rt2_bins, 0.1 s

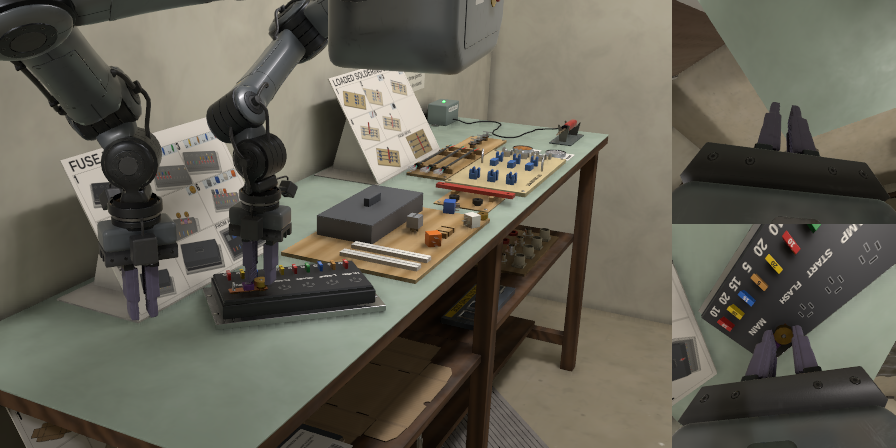R 281 -73 75, 1 0 -100, -100 -3 -1, 25. L 300 260 152, 0 0 -100, -71 -71 0, 14. Base. Camera -323 1191 649, 33 -89 -33, -94 -35 1

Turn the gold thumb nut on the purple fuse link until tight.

0 128 128 128 128 128 118 255 128 128 128 128 128 128 217 128 128 128
